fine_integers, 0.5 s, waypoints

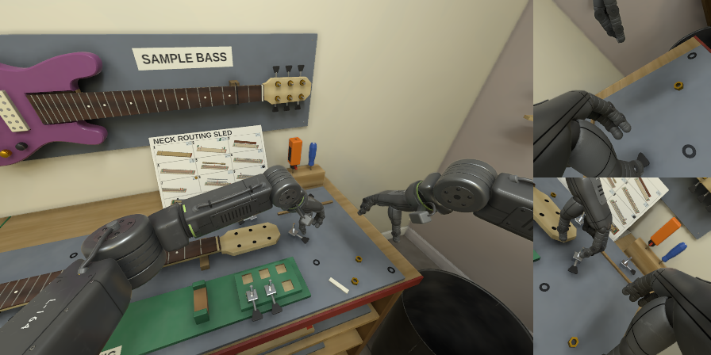R 482 -306 182, 0 0 -100, 92 39 0, 81, tips 13 -10 103, 18 89 104, 3 90 105, -11 90 102, -24 88 86. L 537 -158 124, -2 -3 -100, -54 84 -1, 32, tips 12 -17 104, 20 -62 105, 6 -62 105, -9 -34 55, -18 -32 50. Base. Head -4 34. Camera 142 -10 566, 82 -6 -56, -7 -100 0
48188,-30556,18189,-17325,-26154,-5,8060,1268,-1039,10329,1774,8901,10427,333,8963,10528,-1053,8993,10217,-2366,8787,8574,53660,-15796,12420,8728,-29891,340,3220,1221,-1715,10432,1980,-6177,10545,565,-6214,10550,-858,-3397,5549,-1825,-3248,5027,0,0,0,-735,5961

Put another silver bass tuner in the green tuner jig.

48184,-30499,18213,-17326,-26166,7,8060,1252,-1034,10330,1776,8897,10428,330,8961,10529,-1056,8989,10218,-2368,8783,8577,53658,-15741,12428,8728,-29889,349,3276,1232,-1694,10434,1975,-6171,10547,562,-6207,10547,-864,-3412,5493,-1801,-3241,5025,5214,-12138,1435,-734,5961
